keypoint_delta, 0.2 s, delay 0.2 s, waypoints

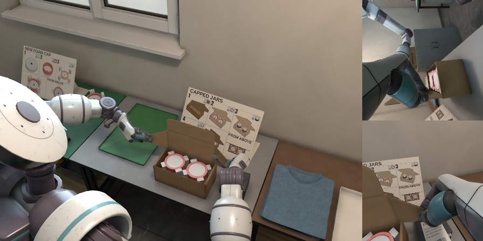R 185 1183 982, -28 80 53, 82 -9 57, 0, tips 20 48 153, 25 66 156, 8 55 81. L -182 1185 1158, 86 50 11, -19 11 98, 0, tips 21 -44 154, 25 -63 154, 9 -55 81. Base. Camera 1376, -2 68 73, 100 2 0

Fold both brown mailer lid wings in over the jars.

R472503483516495519519495514t502506498i501492498m500500500 L505503462491494539501492533t501492498i500500499m500500500 B500500500
